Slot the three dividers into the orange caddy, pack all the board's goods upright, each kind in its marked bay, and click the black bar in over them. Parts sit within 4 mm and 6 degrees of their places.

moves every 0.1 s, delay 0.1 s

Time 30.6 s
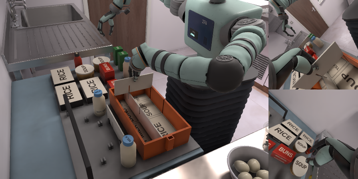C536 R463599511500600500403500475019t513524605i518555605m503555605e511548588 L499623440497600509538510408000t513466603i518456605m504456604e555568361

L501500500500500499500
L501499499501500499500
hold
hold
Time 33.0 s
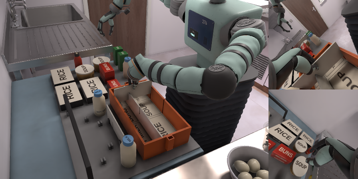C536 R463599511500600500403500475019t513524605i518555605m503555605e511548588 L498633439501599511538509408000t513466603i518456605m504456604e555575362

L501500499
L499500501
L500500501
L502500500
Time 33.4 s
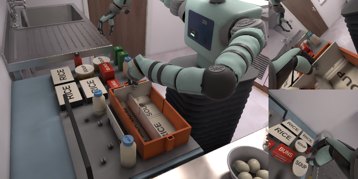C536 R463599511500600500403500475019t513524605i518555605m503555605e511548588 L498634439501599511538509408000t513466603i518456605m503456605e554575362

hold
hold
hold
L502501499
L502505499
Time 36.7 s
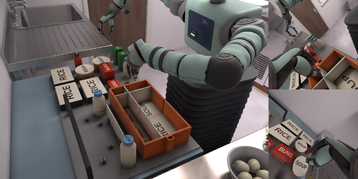C536 R463599511500600500403500475019t513524605i518555605m503555605e511548588 L498619439501599511538509408020t513477605i518445605m503445605e555567361

B500500501
B498499509
B495498524
B493497541
R503497500500500500500 B491496553
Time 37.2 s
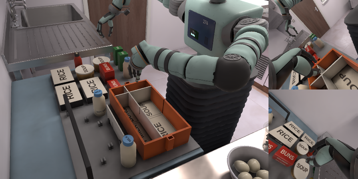C536 R462600503500600500405500468019t513524605i518555605m503555605e505548583 L503619434501599511545509411020t513477605i518445605m503445605e565567360

B489495561
B488494565
B489494563
B490495556
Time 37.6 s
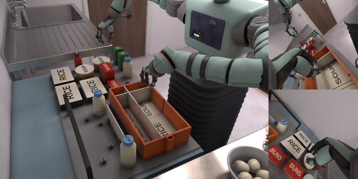C536 R465599481500600500413500450019t513524605i518555605m503555605e491548568 L518619421498599511561510421020t513477605i518445605m503445605e593567360

B492496545
B495498529
B498499513
L501499500
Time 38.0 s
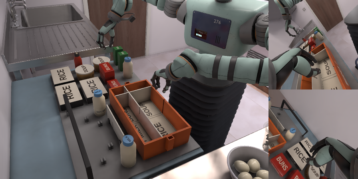C536 R468599471500600500418500442019t513524605i518555605m503555605e486548559 L526619416497599511568510427020t513477605i518445605m503445605e607567363

hold
hold
hold
hold
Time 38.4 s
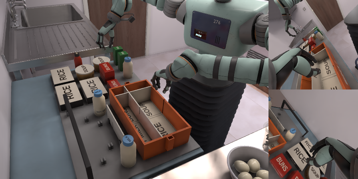C536 R467599471500600500418500442019t513524605i518555605m503555605e486548560 L526619416497599511568509427020t513477605i518445605m503445605e607567363

hold
R501499500
hold
hold
R503501492 L506496494500496500500
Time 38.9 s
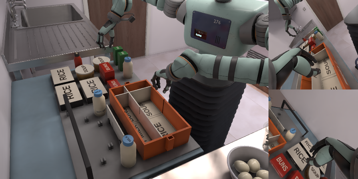C536 R467599471500600500418500442019t513524605i518555605m503555605e486548560 L526619416497599511568509427020t513477605i518445605m503445605e607567363

R505504481500501500500 L512493486499491500500
R507508465500502500500 L520488473499484500500
R510513451500502500500 L528484461499477499500
R512516443500502501500 L533481454499472498500
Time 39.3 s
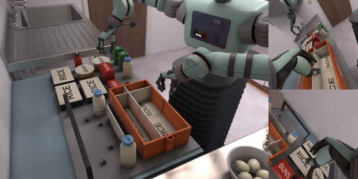C536 R470604457501600500417501444019t513524605i518555605m503555605e479552544 L534615405496600508583508445020t513477605i518445605m503445605e621560361

R512518441500503501500 L535480452499470498500
R512520442499503501500 L536481453498470498500
R511522442499502501500 L536483453498470498500
R510525443499502501500 L535484452499470498500
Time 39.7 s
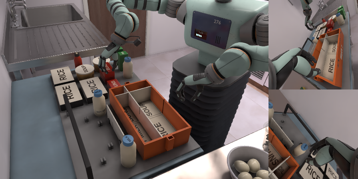C536 R474613430500600501415501447019t513524605i518555605m503555605e476559515 L549607383495600504599505488020t513477605i518445605m503444605e645550364

R511526444499502500500 L535486451499470498500
R510527447499502500500 L535488450499469498500
R509527450498502501500 L535490451499469497500
R508523458498502501500 L534491452499470497500
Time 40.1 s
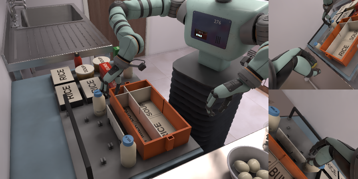C536 R478625406501600501413501450019t513524605i518555605m503555605e483569491 L565602361496600502594503535020t513477605i518445605m503444605e661546372

R506518468499502501500e521513467 L532492455499472497500
R504512480 L527493463499476497500
R502506488 L521494471499481498500
L513495481499487499500
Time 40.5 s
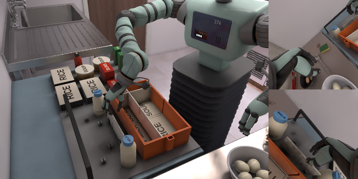C536 R480632395500600501412501452019t513524605i518555605m503555605e490573480 L577600343499600501575500566020t513477605i518445605m503444605e667545376

R500500500 L508497490499492499500
L504498496
hold
L500498501
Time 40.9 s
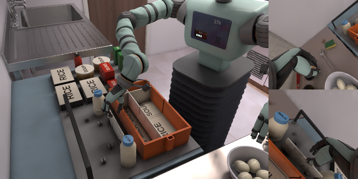C536 R480632395500600500412500452019t513524605i518555605m503555605e491574479 L579600340500600500570500571020t513477605i518445605m503444605e667545376

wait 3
R499498502 L500498502
R499497503 L499498503
R499498503
hold
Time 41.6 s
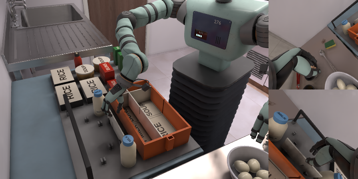C536 R480632395500600500412500452019t513524605i518555605m503555605e490574480 L578599340500600500570500571020t513477605i518445605m503445605e667545376

hold
hold
R501500501
R501502501
R500506502
